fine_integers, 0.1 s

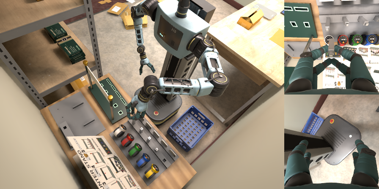R 63 -168 562, 6 61 -79, 63 -64 -45, 112, tips 19 -66 131, 19 66 131, -19 66 131, -19 -66 131. L 597 274 1039, 42 0 -91, 2 100 1, 8, tips 19 11 130, 19 -13 131, -19 -5 128, -19 5 128. Base. Camera 860 562 1880, -39 -36 -85, -78 62 9
6277,-16789,56239,-23828,-8135,-3507,11170,1857,-6599,13110,1857,6592,13112,-1857,6589,13113,-1857,-6588,13114,59743,27354,103892,263,27079,73,760,1892,1115,12991,1857,-1265,13072,-1857,-543,12774,-1857,488,12756,0,0,0

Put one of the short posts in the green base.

6287,-16780,56242,-23834,-8147,-3525,11170,1857,-6583,13117,1857,6567,13123,-1857,6567,13123,-1857,-6567,13123,60310,19883,99115,464,27043,-136,0,1882,-606,12124,1857,1671,11390,-1857,1526,11486,-1857,-1416,11558,17,0,0
